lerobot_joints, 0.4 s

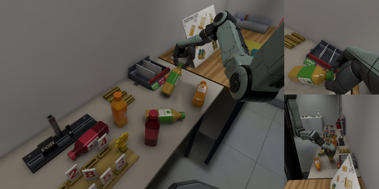R joints 44 13 91 35 -87 -47, 529 -244 129, -3 17 -98, 98 18 0, 13, tips 19 34 148, 21 78 150, 9 54 75, -14 52 68. Torso joints 780. Base. Camera 86 388 606, 56 -48 -68, -64 -77 2
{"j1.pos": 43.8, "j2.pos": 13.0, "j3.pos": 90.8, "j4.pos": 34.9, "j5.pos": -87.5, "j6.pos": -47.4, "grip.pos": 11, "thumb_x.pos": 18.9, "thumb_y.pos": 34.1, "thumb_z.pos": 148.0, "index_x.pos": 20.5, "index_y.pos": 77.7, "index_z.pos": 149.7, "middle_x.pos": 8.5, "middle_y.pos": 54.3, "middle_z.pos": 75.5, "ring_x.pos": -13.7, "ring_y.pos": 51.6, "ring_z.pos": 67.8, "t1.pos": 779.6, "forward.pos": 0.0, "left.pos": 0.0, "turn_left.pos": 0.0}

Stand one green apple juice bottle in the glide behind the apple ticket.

{"j1.pos": 40.6, "j2.pos": 9.2, "j3.pos": 99.3, "j4.pos": 29.1, "j5.pos": -85.3, "j6.pos": -46.8, "grip.pos": 0, "thumb_x.pos": 21.8, "thumb_y.pos": 56.2, "thumb_z.pos": 142.0, "index_x.pos": 23.5, "index_y.pos": 56.5, "index_z.pos": 142.7, "middle_x.pos": 8.5, "middle_y.pos": 53.5, "middle_z.pos": 76.1, "ring_x.pos": -13.7, "ring_y.pos": 50.8, "ring_z.pos": 68.3, "t1.pos": 779.6, "forward.pos": 0.0, "left.pos": 0.0, "turn_left.pos": 0.0}
